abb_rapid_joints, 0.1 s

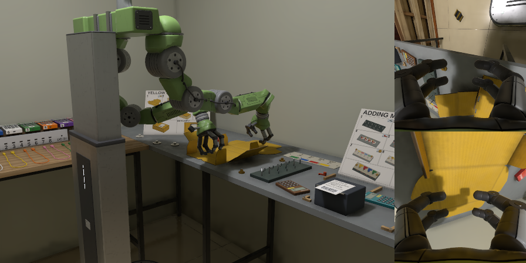R joints -3 34 34 25 49 -91 -66, 723 -75 70, 28 39 -88, -11 92 37, 45, tips 18 -31 130, 18 30 131, -18 30 131, -18 -31 131. L joints -41 -30 71 68 58 -111 -10, 349 -154 77, -1 -48 -88, 0 88 -48, 45, tips 18 31 131, 18 -30 131, -18 -31 131, -18 31 130. Torso joints 690. Base. Camera -642 -1294 510, 61 77 -22, 78 -62 -1
T_ROB_R: MoveAbsJ [-2.6,34.1,34.3,25.2,49.4,-90.5,-66.0], vmax, fine, tool0;
T_ROB_R: g_MoveTo 45.0;
T_ROB_R: Set_thumb [18.5,-30.9,130.4];
T_ROB_R: Set_index [18.4,30.1,130.7];
T_ROB_R: Set_middle [-18.4,30.1,130.7];
T_ROB_R: Set_ring [-18.4,-30.8,130.8];
T_ROB_L: MoveAbsJ [-40.5,-29.5,71.2,68.3,57.6,-110.6,-10.1], vmax, fine, tool0;
T_ROB_L: g_MoveTo 45.0;
T_ROB_L: Set_thumb [18.5,30.8,130.5];
T_ROB_L: Set_index [18.4,-30.2,130.7];
T_ROB_L: Set_middle [-18.4,-30.5,130.6];
T_ROB_L: Set_ring [-18.4,30.8,130.3];
Set_torso [690.3];
Set_base [0.0,0.0,0.0];

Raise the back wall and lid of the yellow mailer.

T_ROB_R: MoveAbsJ [-2.8,33.0,35.5,22.6,48.1,-87.1,-68.2], vmax, fine, tool0;
T_ROB_R: g_MoveTo 45.2;
T_ROB_R: Set_thumb [18.5,-31.0,130.4];
T_ROB_R: Set_index [18.4,30.3,130.8];
T_ROB_R: Set_middle [-18.4,30.3,130.8];
T_ROB_R: Set_ring [-18.4,-30.9,130.7];
T_ROB_L: MoveAbsJ [-40.8,-27.7,65.8,69.3,55.7,-105.8,-13.3], vmax, fine, tool0;
T_ROB_L: g_MoveTo 44.7;
T_ROB_L: Set_index [18.4,-30.4,130.8];
T_ROB_L: Set_middle [-18.4,-30.4,130.6];
T_ROB_L: Set_ring [-18.4,30.7,130.2];
Set_torso [687.9];
